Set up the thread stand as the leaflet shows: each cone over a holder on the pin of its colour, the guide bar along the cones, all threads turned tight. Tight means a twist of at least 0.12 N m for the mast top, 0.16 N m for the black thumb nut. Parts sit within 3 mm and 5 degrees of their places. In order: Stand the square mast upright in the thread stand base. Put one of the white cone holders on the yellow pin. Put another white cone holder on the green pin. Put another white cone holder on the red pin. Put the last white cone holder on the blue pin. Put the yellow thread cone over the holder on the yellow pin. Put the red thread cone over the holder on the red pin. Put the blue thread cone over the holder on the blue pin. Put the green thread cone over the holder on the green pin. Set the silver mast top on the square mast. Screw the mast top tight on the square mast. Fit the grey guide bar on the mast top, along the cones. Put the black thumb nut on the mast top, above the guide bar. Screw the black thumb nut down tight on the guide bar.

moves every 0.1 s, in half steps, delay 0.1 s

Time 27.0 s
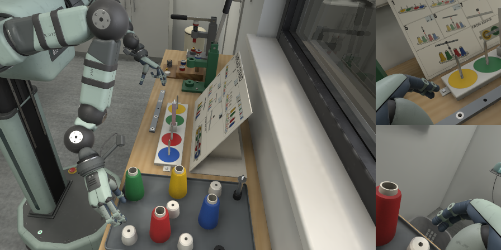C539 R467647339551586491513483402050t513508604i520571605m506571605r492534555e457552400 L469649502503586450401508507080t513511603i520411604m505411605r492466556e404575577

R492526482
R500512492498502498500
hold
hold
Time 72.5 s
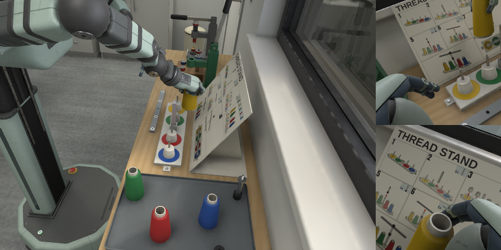C539 R508624449506586550600495497039t512513604i520564605m505565605r491536547e453541375 L469639502503586450401507507080t513511603i520411604m505411605r492466556e403566577

R460500611502472498500
R460508595500478498500
R466514575500484500500
R477516548502490500500
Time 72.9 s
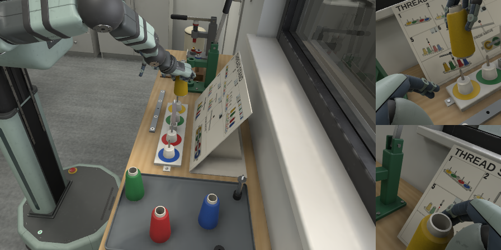C539 R500626472497586550598494517039t512513604i520564605m505565605r491536547e457543389 L469639502503586450401508507080t513511603i520411604m505411605r492466556e404566577

R485516524
R494510506
R498502500500500500500
hold
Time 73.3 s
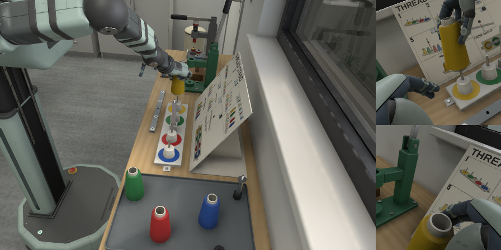C539 R498629477495586551598494520039t512513604i520564605m505565605r491536547e458546395 L469639502503586450401508507080t513511603i520411604m505411605r492466556e404566577

hold
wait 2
R498496496
R498496494
Rt503518497
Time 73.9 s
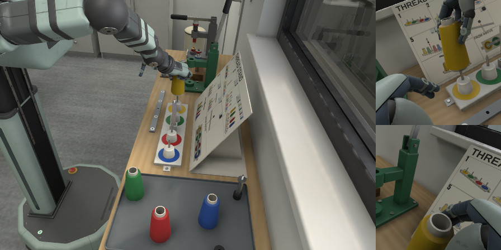C539 R498629477495586551598494520039t512513604i520564605m505565605r491536547e458546395 L469639502503586450401508507080t513511603i520411604m505411605r492466556e404566577

hold
hold
R500504500496500502500
R500512502494500506500
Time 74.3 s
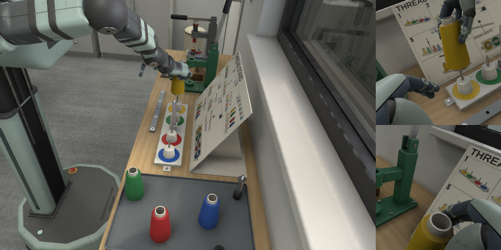C539 R498628477495586551598494520039t513513604i520564605m505565605r491536547e458546394 L469639502503586450401508507080t513511603i520411604m505411605r492466556e404566577

R500520502496500504500
R500528498
R498542496
R498556496
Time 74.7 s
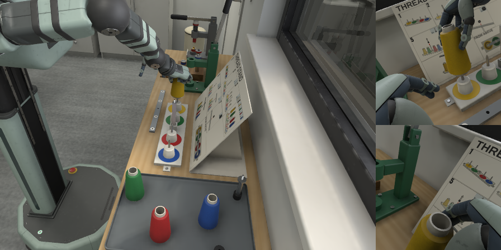C539 R498633478493588548598497520039t513513604i520564605m505565605r491536547e458548397 L469639502503586450401508507080t513511603i520411604m505411605r492466556e404566577

R498560498
R498552498
R498538498t501518497
R498524498t500514498i500494500m500493499
